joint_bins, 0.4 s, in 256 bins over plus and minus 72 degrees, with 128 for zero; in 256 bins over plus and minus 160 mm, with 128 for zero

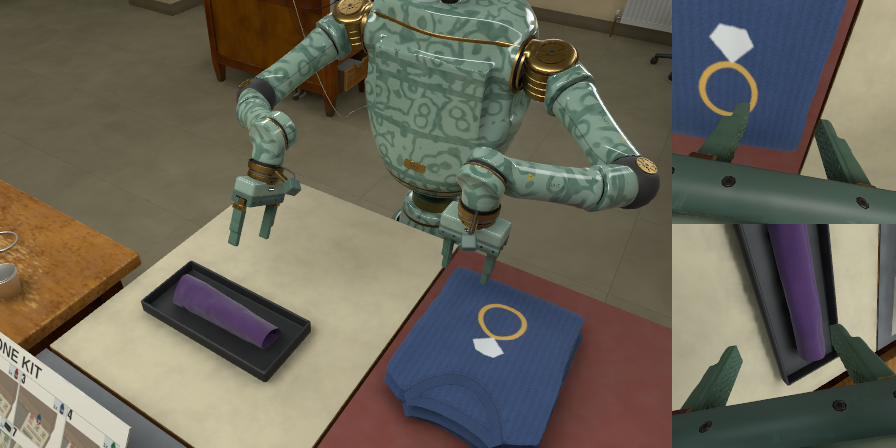R joints 71 23 -61 87 77 -107 -6, 619 -122 155, 46 1 -89, 89 2 46, 88. L joints 73 52 -61 105 125 -129 -84, 476 279 173, 0 -1 -100, 2 -100 1, 66. Torso joints 334. Base. Camera 1224 511 898, -63 -44 -64, -57 82 0

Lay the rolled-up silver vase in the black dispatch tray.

done
